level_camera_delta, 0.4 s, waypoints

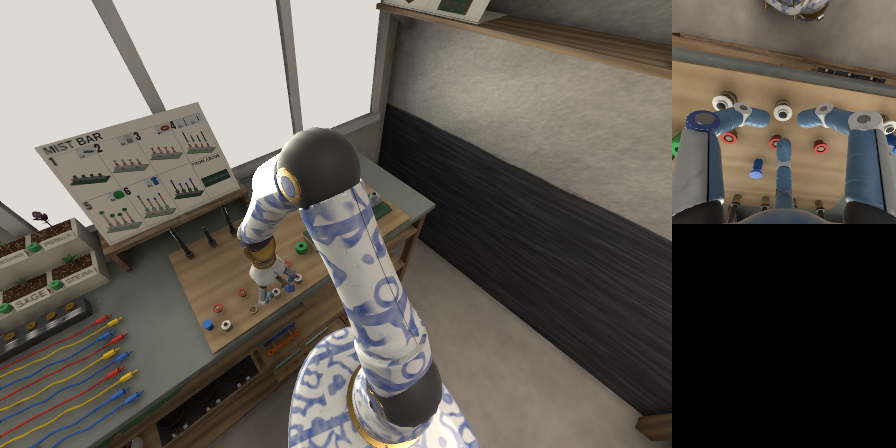R -179 700 365, -1 100 0, -95 -1 -31, 34, tips 0 -25 133, 21 12 133, -22 13 133. Base. Camera 1515, 0 75 66, 100 0 0

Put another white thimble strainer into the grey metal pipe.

R499525502500500500501t500502500i499500500m501500500 B500500500
